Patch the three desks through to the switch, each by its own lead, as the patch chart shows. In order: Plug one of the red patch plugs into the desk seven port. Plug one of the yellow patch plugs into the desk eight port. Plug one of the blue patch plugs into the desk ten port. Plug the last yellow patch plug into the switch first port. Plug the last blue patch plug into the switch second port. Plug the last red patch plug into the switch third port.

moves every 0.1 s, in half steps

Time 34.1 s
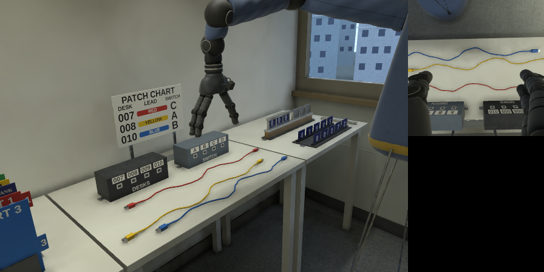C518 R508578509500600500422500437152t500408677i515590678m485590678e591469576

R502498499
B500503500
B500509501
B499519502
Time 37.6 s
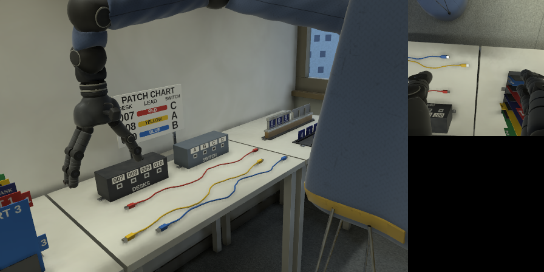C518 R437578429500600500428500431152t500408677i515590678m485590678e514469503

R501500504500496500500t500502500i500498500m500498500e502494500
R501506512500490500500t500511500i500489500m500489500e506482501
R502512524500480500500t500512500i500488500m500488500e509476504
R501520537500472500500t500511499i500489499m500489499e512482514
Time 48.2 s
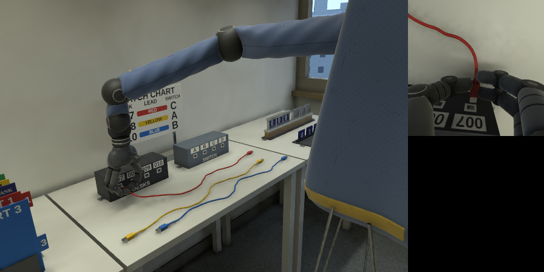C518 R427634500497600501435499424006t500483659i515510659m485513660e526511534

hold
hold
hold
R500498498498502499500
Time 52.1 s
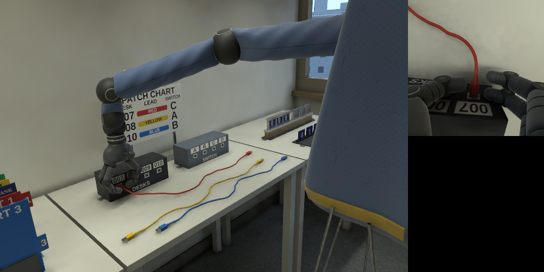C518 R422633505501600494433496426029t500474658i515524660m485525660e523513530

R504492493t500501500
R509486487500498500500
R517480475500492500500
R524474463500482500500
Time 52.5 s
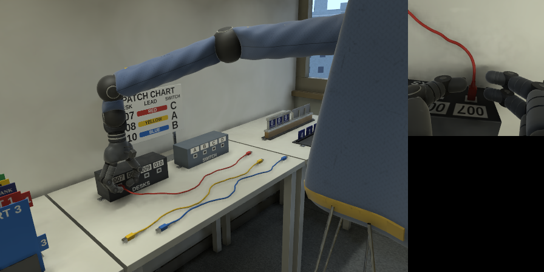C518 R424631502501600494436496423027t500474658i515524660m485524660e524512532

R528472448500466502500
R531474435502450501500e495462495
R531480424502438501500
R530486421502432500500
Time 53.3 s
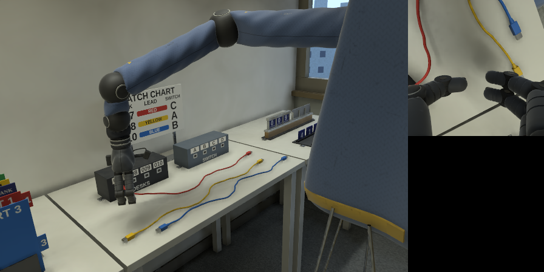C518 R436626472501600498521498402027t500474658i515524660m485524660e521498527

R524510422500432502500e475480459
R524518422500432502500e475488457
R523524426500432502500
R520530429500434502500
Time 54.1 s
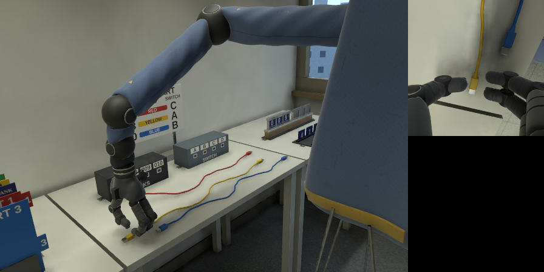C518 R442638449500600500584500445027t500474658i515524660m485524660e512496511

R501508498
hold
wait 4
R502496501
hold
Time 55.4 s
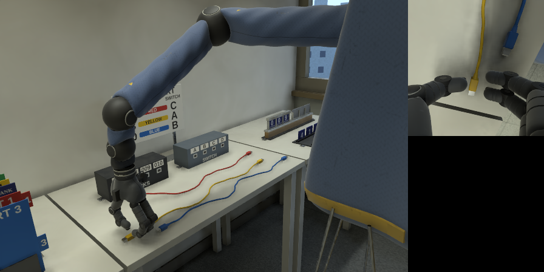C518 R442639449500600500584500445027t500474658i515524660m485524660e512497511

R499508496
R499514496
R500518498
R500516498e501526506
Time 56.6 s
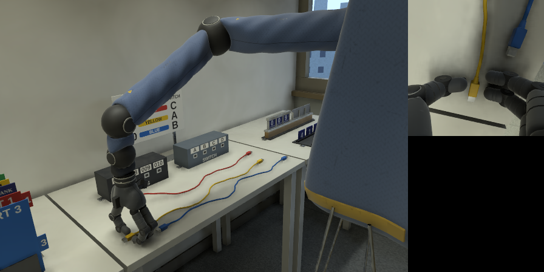C518 R442644449500600500584500445026t500475658i515523660m485524660e512504512

Rt500504500m500496500
Rt500503500i500495500m500496500
Rt500503500i500495500m500496500
Rt500503500i500495500m500496500
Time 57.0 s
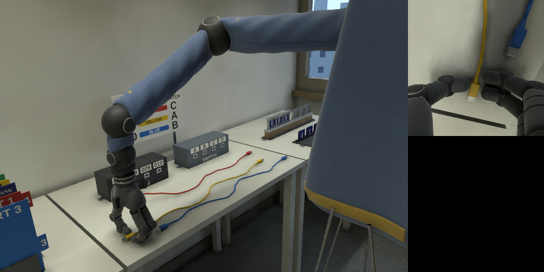C518 R442644449500600500584500445016t500479658i515517660m485519660e512504512

Rt500503500i500495500m500496500
Rt500504500i500495500m500496500
Rt500504500i500495500m500496500
Rt500499500i500499500m500500501
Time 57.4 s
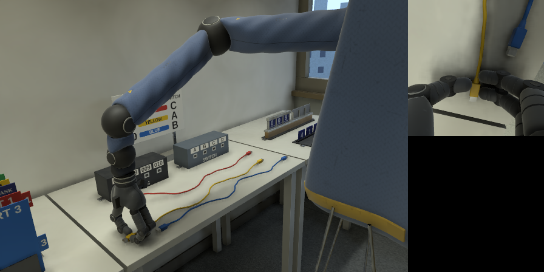C518 R442644449500600500584500445009t500482659i515513661m485515660e512504512

Rt500508495i500493496m500493496
Rt500516490i500486492m500486493
Rt500523485i500481488m500481489
Ri500482489
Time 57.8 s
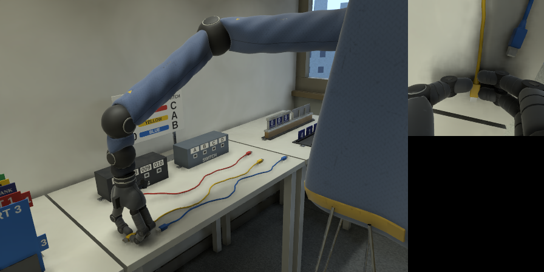C518 R442644449500600500584500445007t500483658i515511659m485514659e512504512

hold
hold
hold
R502490500500502502500
R503482503500506502500
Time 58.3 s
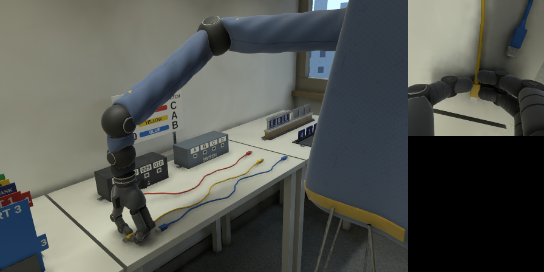C518 R442644449500600500584500445006t500484658i515511659m485514660e512504512

R502468516500518500500
R503462530500534500500
R506460550500550500500
R508464566498562500500
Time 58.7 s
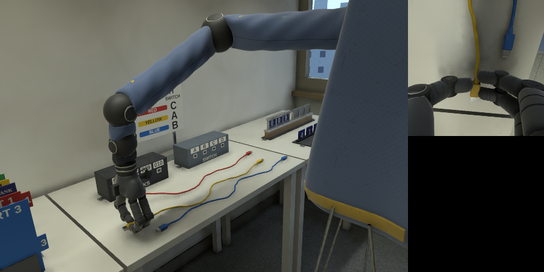C518 R442637455499600500569501427006t500484658i515511659m485514660e516502519

R507470577498568500500
R506476581500568500500
R503482580500568500500
R504488582500570500500
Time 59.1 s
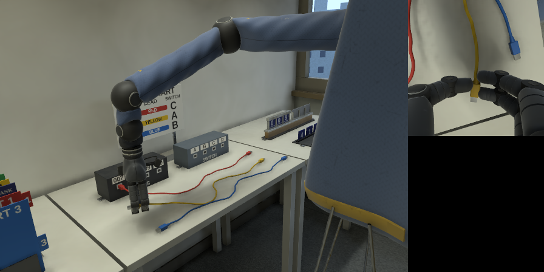C518 R444632472499600500525500403006t500484658i515511659m485514660e525505533

R501492580500570500500e533514543
R499494581500570500500e530510538
R495494580500568500500e524492529
R493496582500568500500
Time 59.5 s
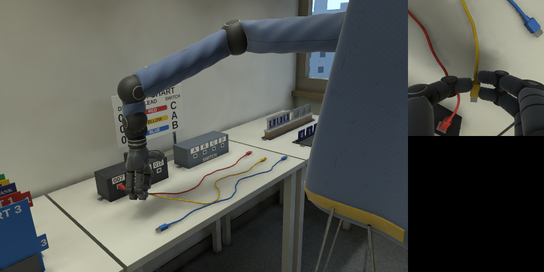C518 R443631490498600500474499403006t500484658i515511659m485514660e532505541

R489504579500564500500e518510522
R486506576500558500500
R479506565500542502500
R479508550500526502500
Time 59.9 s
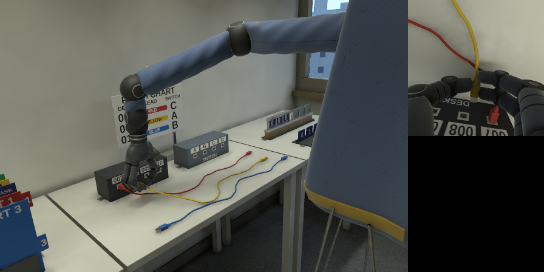C518 R441633506498600499438499422006t500484658i515511659m485514660e536508546

R481506533
R487504515
R493500506502500500500
R496498501
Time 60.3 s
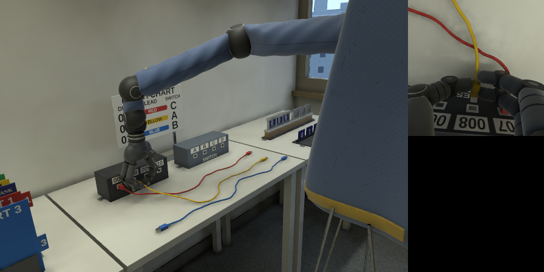C518 R438634511498600500434498425006t500484658i515511659m485514660e535510545

hold
hold
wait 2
R499498496
hold
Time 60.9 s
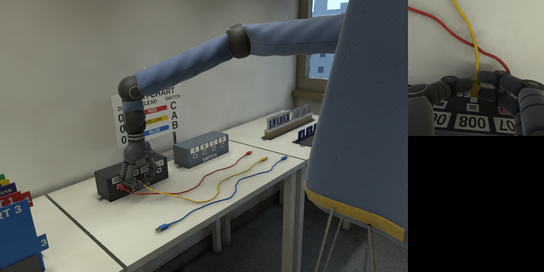C518 R437634512498600500434499425006t500484658i515511659m485514660e535510545

hold
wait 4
R498498499
R496496501498502500500
R496496501496502501500
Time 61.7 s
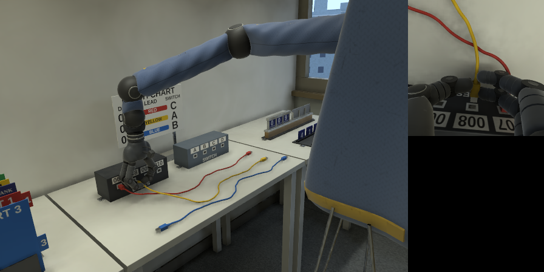C518 R437634512498600500433498426006t500484658i515511659m485514660e535510545

R497496503497502503500
R495498503497502503500
R493498504
R492498502
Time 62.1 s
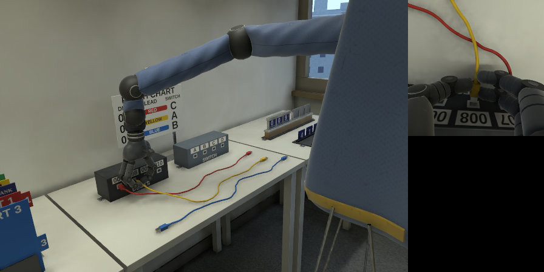C518 R436634513496600497432495427006t500484658i515511659m485514660e536511546

R493498504
R493498506
R493496506
R493496504
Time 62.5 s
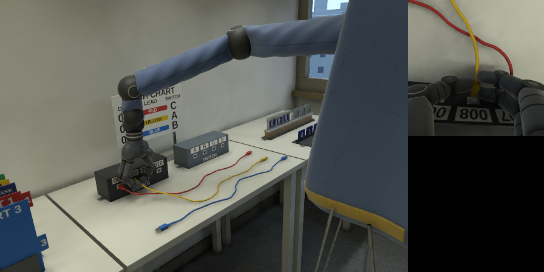C518 R434634514497600497432496427006t500484658i515511659m485514660e535511545

R491496506499500502500
R492498508
R492498508499500502500
R490496509
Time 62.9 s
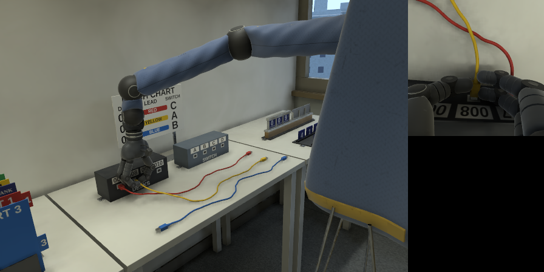C518 R434634515496600496432494427006t500484658i515511659m485514660e536512546

R486496512
R486496512
hold
R489498507
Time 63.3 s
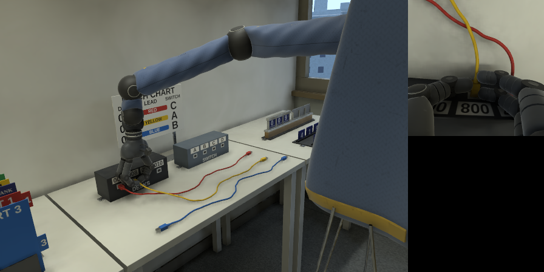C518 R433634516495600496432494427006t500484658i515511659m485514660e536512545

hold
hold
R495498503
R498496500
R500496498e497494497
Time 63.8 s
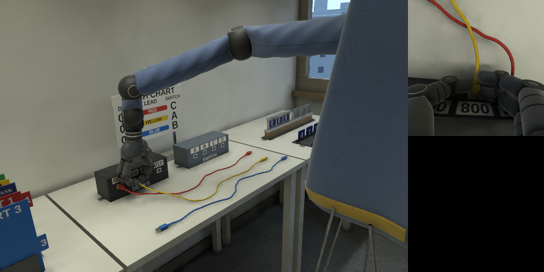C518 R433634516495600496432494427006t500484658i515511659m485514660e536512546

R503498495
hold
hold
Ri500483490
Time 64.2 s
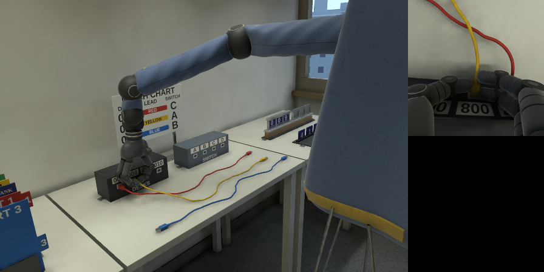C518 R433634516495600496432494427006t500484658i515511659m485514660e536510546

R501498498498500500500t500515490i500490493m500488493
R502498500499500502500t500502498i500503499m500500498
R504498499499500502500t500492501i500512500m500509500
R504496499t500489502i500514501m500510500
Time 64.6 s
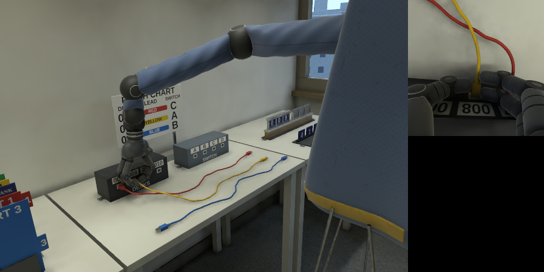C518 R433634516494600495433492426014t500481658i515517659m485519659e537511547

Rt500489502i500513501m500510500
Rt500495500i500506501m500505501
R500498498t500500499i500501500m500501500
hold
R504494493m500499500
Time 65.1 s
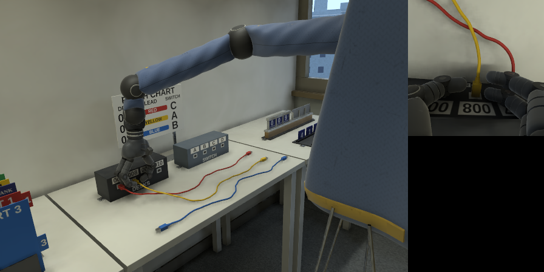C518 R433634516494600495433492427029t500474659i515525660m485525660e537511547

R513486485500498500500
R523476470500492500500
R532470455502482500500
R542472436502462500500
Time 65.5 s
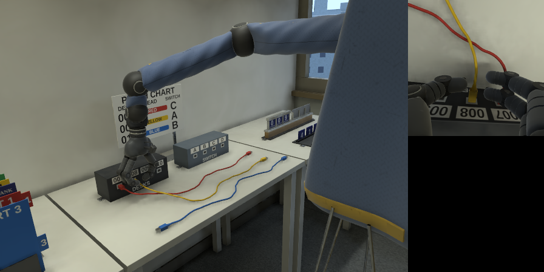C518 R438630511494600495438492422028t500474658i515525660m485524660e539508549

R546476421502444500500
R550482411504432499500e488460486
R550490409504426499500
R550494409503424497500
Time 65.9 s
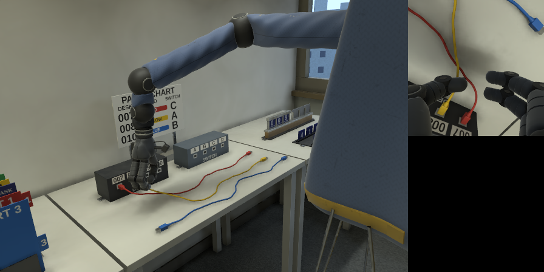C518 R448626493496600495479495402028t500474658i515525660m485524660e538500548

R548500410503424497500
R547508408504424499500
R548514410504424499500e465480459
R546522412504424499500e462482454
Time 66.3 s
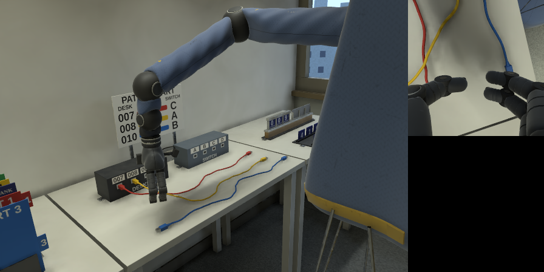C518 R458628475499600497535498406028t500474658i515525660m485524660e532495541

R541530416504428499500
R534540430503440497500
R525540451501454498500
R516536471500472500500
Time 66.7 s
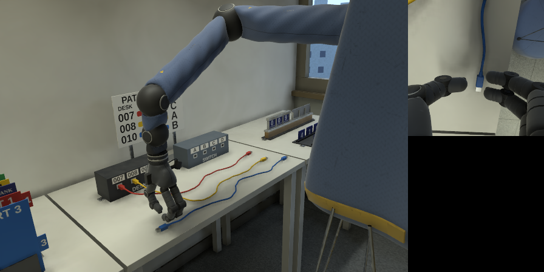C518 R465634461500600500570500428027t500474658i515525660m485524660e525495532

R507524488500488500500
R501510498500496500500
hold
R500498498
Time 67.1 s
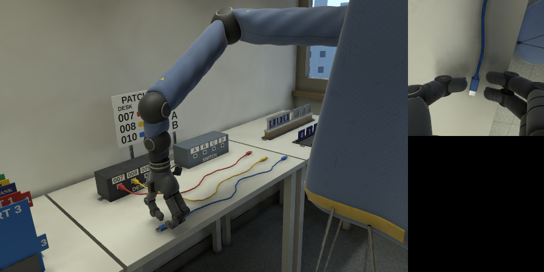C518 R466639459500600500576500435027t500474658i515525660m485524660e524497531

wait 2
R501500498
R501504496
R501510496
R499514496500502502500
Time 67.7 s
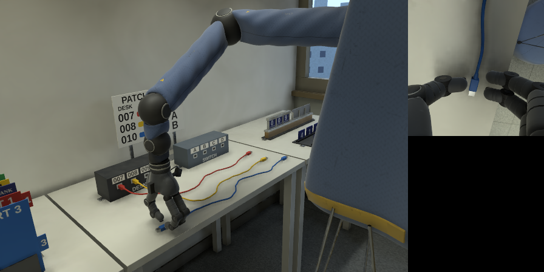C518 R466640459500600500576500435027t500474658i515525660m485524660e524498531

R500516498
R501516498
R501512498
R500506498
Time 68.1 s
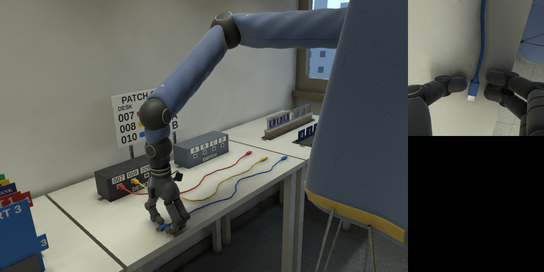C518 R466644458500600500576500435027t500474658i515525660m485524660e523501530

hold
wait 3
R502498500t500504500i500495500m500495500
R502498501
Rt500504500
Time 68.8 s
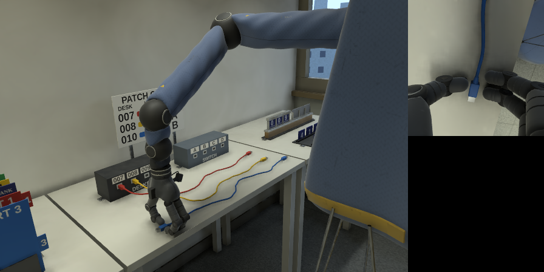C518 R466644459500600500576500435024t500476658i515523660m485522660e523501531

Rt500503500i500495500m500495500
Rt500503500i500495500m500495500
Rt500503500
Rt500503500i500495500m500495500
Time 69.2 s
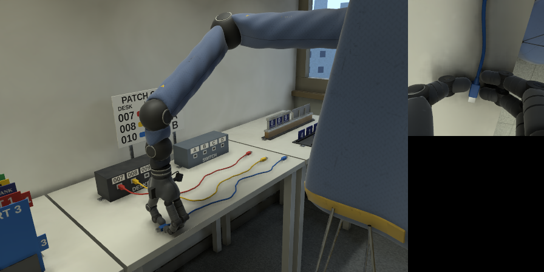C518 R466644459500600500576500435013t500481659i515516660m485516660e524501531

Rt500504500i500495500m500495500
Rt500499500m500499500
Ri500495500m500501500
Ri500495500
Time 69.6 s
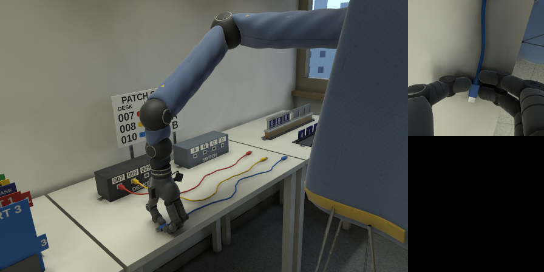C518 R466644459500600500576500435011t500480659i515513660m485514660e524501531

Ri500495500
Ri500495500
Ri500494500
Rt500510496i500494496m500493497
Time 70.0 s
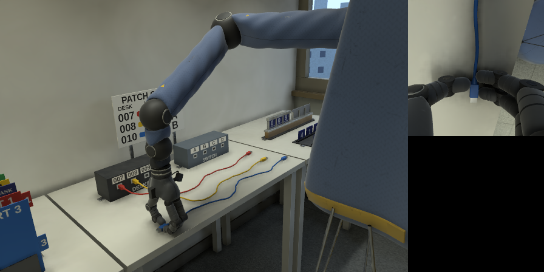C518 R466644459500600500576500435010t500480659i515509661m485515660e524501531

Rt500518490i500488492m500486493
Rt500524485i500483488m500481489
Ri500482488
Rm500481489
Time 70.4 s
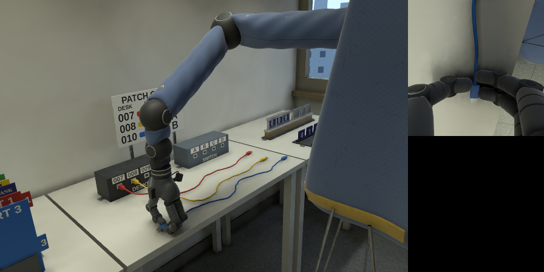C518 R466644459500600500576500435006t500483658i515508660m485514660e524501531

Rt500522485
hold
hold
R500488500500502500500e500490498
R501478506500506500500
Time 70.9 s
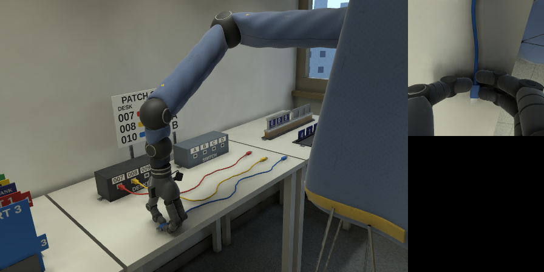C518 R466644459500600500575500434005t500483658i515508660m485514660e524500531

R502464524500520500500
R503458547500538498500
R502458574498556499500
R502464592498570499500
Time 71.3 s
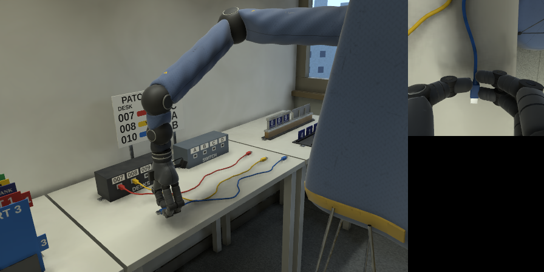C518 R466636469500600499556499417005t500483658i515508660m485514660e530497539

R503472604498576499500e565508572
R501478605498578499500e564510567
R497484606498578499500e562518561
R495490606498578499500e558520554
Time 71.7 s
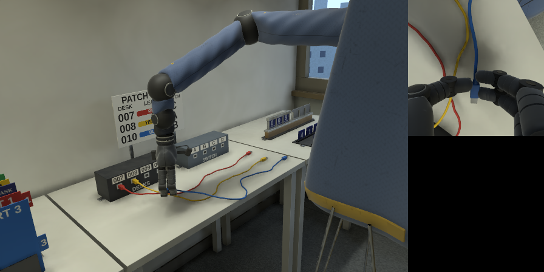C518 R466631494500600496495496400005t500483658i515508660m485514660e544498553

R495496606497578497500
R491494607498576499500
R487500606500572498500
R482504601500564498500
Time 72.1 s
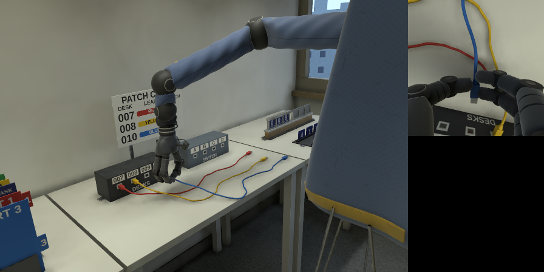C518 R464631517499600494444495418005t500483658i515508660m485514660e555504563

R478506586500546500500e518516514
R475508568500528500500
R480508544502514500500
R485508524
